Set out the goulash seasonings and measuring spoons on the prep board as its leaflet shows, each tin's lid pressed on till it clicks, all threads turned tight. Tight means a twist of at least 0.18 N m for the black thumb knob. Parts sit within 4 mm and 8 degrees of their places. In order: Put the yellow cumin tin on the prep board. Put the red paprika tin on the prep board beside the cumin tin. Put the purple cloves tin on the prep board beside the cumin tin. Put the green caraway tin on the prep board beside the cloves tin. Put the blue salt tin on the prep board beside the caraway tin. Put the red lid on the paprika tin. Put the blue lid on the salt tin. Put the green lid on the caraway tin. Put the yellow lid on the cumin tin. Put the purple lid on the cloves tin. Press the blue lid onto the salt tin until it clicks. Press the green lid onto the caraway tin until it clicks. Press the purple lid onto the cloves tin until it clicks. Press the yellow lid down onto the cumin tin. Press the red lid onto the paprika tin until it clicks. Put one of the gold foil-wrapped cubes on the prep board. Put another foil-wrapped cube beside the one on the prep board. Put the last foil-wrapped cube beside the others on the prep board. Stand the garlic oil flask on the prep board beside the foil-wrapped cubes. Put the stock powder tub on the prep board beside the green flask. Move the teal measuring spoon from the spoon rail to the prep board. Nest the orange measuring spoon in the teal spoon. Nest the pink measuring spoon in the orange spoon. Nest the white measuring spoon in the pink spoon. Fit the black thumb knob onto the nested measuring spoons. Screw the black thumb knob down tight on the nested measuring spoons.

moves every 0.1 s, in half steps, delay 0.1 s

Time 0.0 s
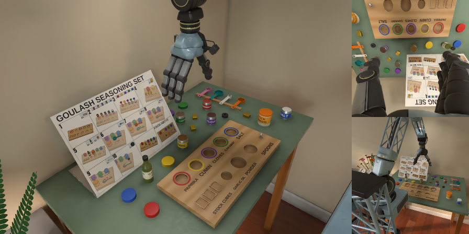C535 R508601438500600500428500430152t500408676i530590678m500590678r470590678e581465378

hold
R498500501t500503500i500497500m500497500r500497500
R496502500t500507500i500493500m500493500r500493500
R493516499t500510500i500490500m500490500r500490500
R493532499t500510499i500490499m500490499r500490499
R492544502t500509499i500490499m500490499r500490499
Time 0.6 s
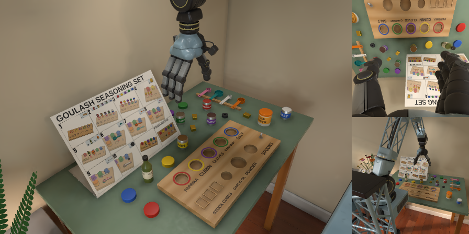C535 R507603438500600500428500430142t500416677i530581679m500581679r470581679e579467379

R492550502t500508500i500490500m500490500r500490500
R491556500t500507500i500489500m500489500r500489500
R488562500t500507500i500489500m500489500r500489500
R487566501t500507500i500489500m500489500r500489500
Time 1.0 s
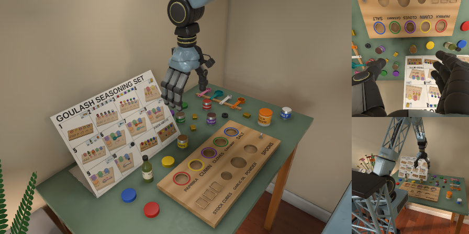C535 R505615439500600500428500430120t500425676i530568678m500568678r470568678e574472385

R488568500t500507499i500489500m500489500r500489500
R489568501t500508499i500488500m500488500r500488500
R489564501501498502500t500509499i500488500m500488500r500488500
R488560500t500510500i500488500m500488500r500488500
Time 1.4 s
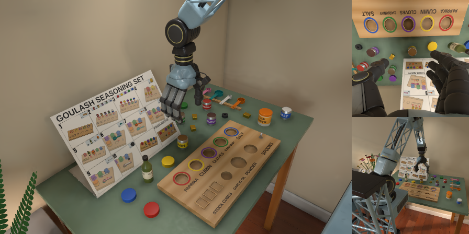C535 R503630439500600500428500430097t500434676i530555678m500555678r470555678e568479392

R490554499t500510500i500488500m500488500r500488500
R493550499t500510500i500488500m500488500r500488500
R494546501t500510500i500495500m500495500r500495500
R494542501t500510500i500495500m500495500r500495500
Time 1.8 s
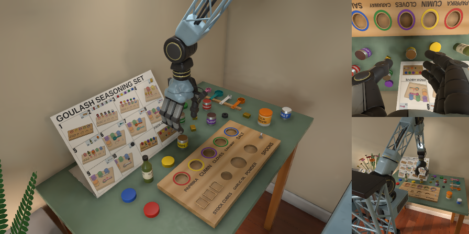C535 R501641439500600500429500430073t500444676i530541678m500541678r470541678e563486396

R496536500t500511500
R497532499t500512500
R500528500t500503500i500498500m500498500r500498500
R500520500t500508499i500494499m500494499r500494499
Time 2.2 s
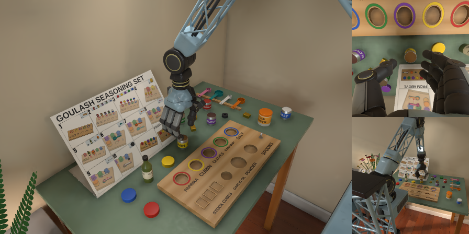C535 R499649439500600500429500430058t500456676i530538678m500538678r470538678e559490399

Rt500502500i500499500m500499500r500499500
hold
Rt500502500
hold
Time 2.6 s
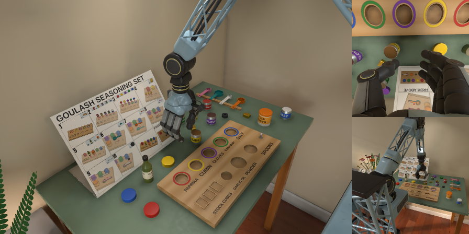C535 R499651439500600500429500430053t500459676i530536678m500536678r470536678e559491399

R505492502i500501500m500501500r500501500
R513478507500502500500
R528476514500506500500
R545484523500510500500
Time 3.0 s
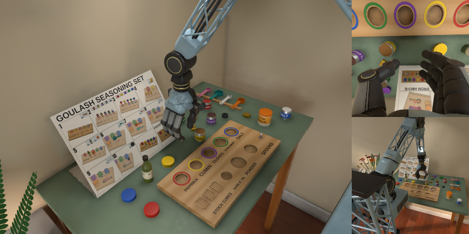C535 R501648440500600500428500430053t500461675i530537678m500537678r470537678e562488399

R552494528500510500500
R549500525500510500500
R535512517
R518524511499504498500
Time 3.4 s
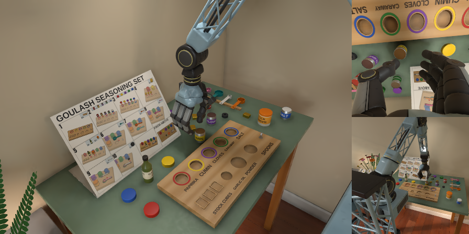C535 R512647445500600500423500436053t500461675i530537678m500537678r470537678e567487401

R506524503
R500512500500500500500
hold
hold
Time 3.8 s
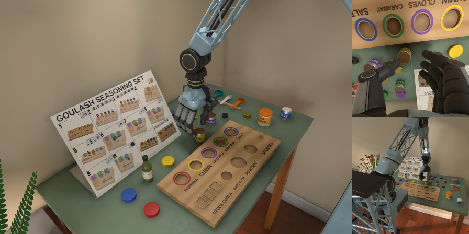C535 R513651446500600500423500437053t500461675i530537678m500537678r470537678e566489402

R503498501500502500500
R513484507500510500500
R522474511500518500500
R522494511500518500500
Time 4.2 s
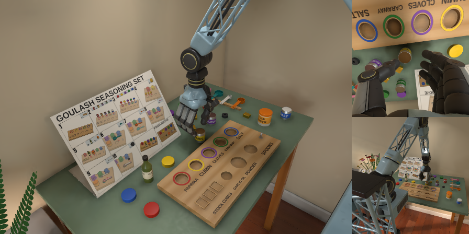C535 R515649447500600500420500441053t500461675i530537678m500537678r470537678e568487401

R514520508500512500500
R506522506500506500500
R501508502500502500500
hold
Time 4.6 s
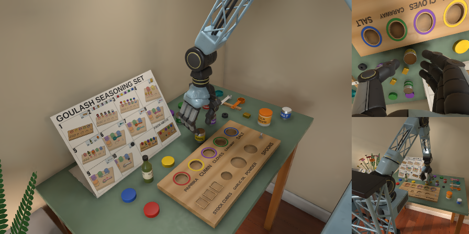C535 R517651449500600500415500447053t500461675i530537678m500537678r470537678e568488402

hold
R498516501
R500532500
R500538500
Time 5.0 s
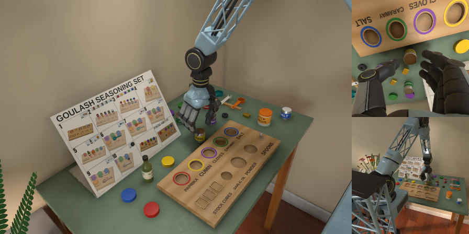C535 R517653448500600500415500447053t500461675i530537678m500537678r470537678e566491404

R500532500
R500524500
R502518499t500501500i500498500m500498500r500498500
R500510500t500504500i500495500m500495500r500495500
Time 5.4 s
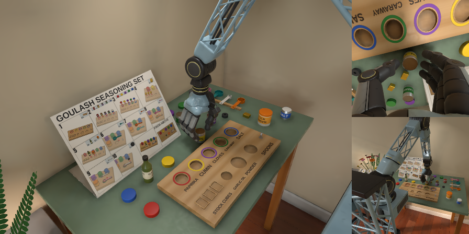C535 R517660448500600500415500447053t500461675i530537678m500537678r470537678e564494406

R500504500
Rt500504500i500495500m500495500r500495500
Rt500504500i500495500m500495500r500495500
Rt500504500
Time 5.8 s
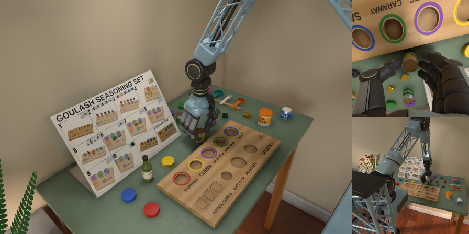C535 R517661448500600500415500447044t500464676i530531678m500531678r470531678e564495406

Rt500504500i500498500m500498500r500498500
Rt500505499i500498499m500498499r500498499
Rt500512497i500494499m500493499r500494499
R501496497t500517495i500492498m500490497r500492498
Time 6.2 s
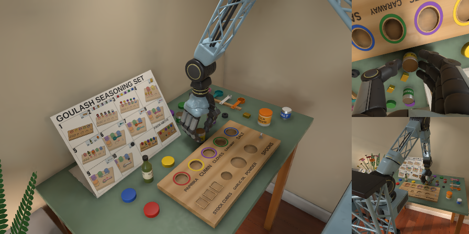C535 R517661448500600500415500447038t500469675i530527677m500530678r470527677e564495406

R500476496t500513496
R496454489t500510497i500496499m500489497r500496499
R489448465500502500500t500504499i500499500m500489498r500499500
R483454436500504500500t500502500i500502501m500490498r500502501
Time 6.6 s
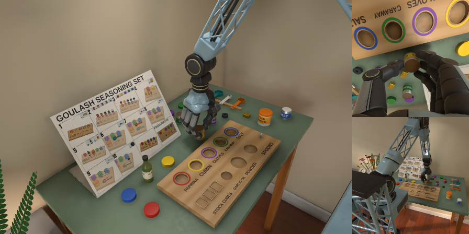C535 R516653445500600500415500448036t500473674i530521676m500532679r470521676e566489401

R481466412499504498500t500500501i500503501m500491498r500503501
R484476397499504498500t500500501i500503501m500492498r500503501
R487486395500506500500t500500501i500503501m500493499r500503501
R486490402500506500500m500494499
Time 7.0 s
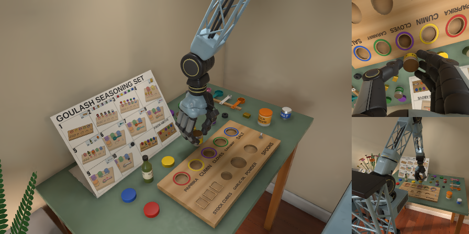C535 R513648424500600501413500451038t500469676i530524677m500530678r470524677e562480389

R488494413497504499500t500501500
R489500428497504499500t500501499i500501500m500496499r500501500
R494516453i500501500r500501500
R495530475
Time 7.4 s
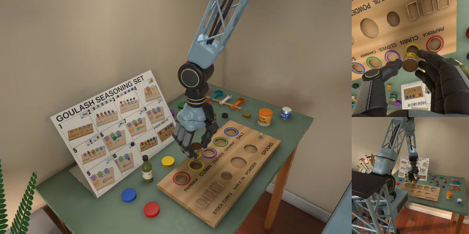C535 R510648409500600500411500454039t500468676i530525678m500529678r470525678e557477381

R500524491
hold
Ri500501500r500501500
R500500500t500501500
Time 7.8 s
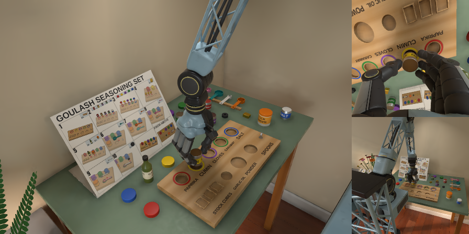C535 R510651407500600500411500454039t500468676i530526678m500529678r470526678e555479382

hold
hold
R500506500t500502499
R500512500
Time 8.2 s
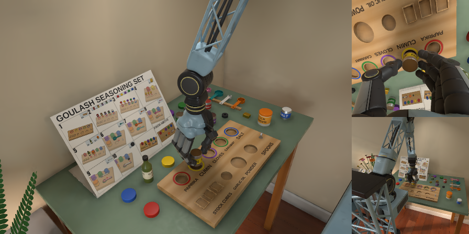C535 R510652407500600500411500454039t500467676i530526678m500529678r470526678e555479382

R498516501
R500514500t500503499i500499500m500496499r500499500
R500514500t500505499i500498500m500495499r500498500
R500514500
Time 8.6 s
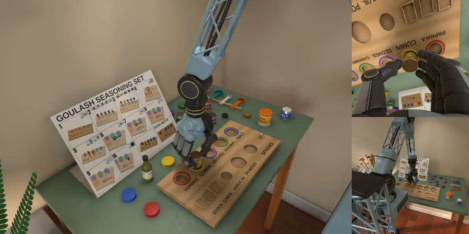C535 R510655408500600499411500454038t500468676i530526678m500529678r470526678e553481384

R500510500
R500508500t500503499m500496499
R500506500t500501500m500499500
R501504502t500499500i500501500m500500499r500501500
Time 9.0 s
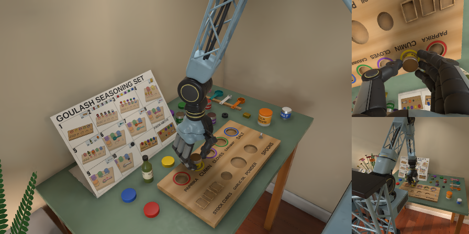C535 R510658407500600499411500454038t500468676i530525678m500529678r470525678e551483384

Rt500499500i500502500m500501500r500502500
Rt500498500m500501500
Rt500498500i500502500m500501500r500502500
Rt500496500i500504500m500503500r500504500
Rt500494500i500509500m500505500r500509500
Rt500496500
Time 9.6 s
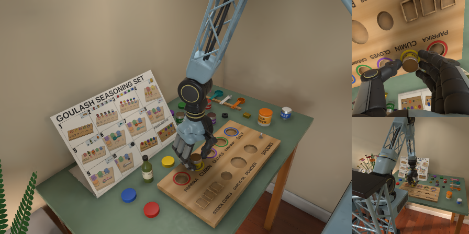C535 R510658408500600500411500454044t500465676i530528678m500532678r470528678e551483384

Rt500498500
R500496500
R500474500
R502452503t500499500i500502500m500501500r500502500
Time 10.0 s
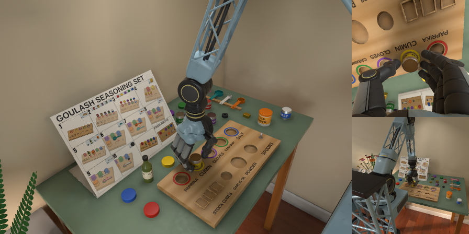C535 R510657408500600499411500454050t500462676i530535678m500536678r470535678e553481384

R507446533500502500500
R513456568500504500500
R517476600500504500500t500499500
R522490614500504500500
